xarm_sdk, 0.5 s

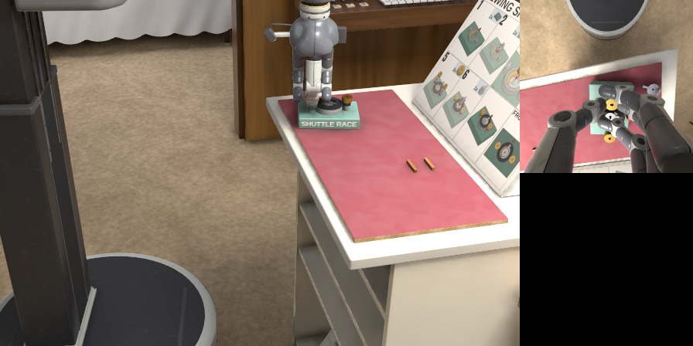R 527 -11 72, 0 0 -100, 7 100 0, 15, tips 0 -11 176, 30 -4 167, 0 28 178, -30 -4 167. Base. Camera 386 -1414 717, 2 86 -51, 100 -2 -1
arm.set_servo_cartesian([526.6, -10.6, 71.7, -179.8, 0.2, 176.1])
arm.set_gripper_position(86)
arm.move_thumb(0.0, -11.2, 175.9)
arm.move_index(30.3, -3.5, 166.9)
arm.move_middle(0.0, 27.5, 177.7)
arm.move_ring(-30.3, -4.0, 167.1)
base.move(0.0, 0.0, 0.0)

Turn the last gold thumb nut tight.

arm.set_servo_cartesian([522.1, -8.6, 72.2, -179.9, 0.0, 154.3])
arm.set_gripper_position(6)
arm.move_thumb(0.0, 8.7, 165.7)
arm.move_index(30.3, -3.2, 167.7)
arm.move_middle(0.0, 7.5, 171.4)
arm.move_ring(-30.3, -3.2, 167.2)
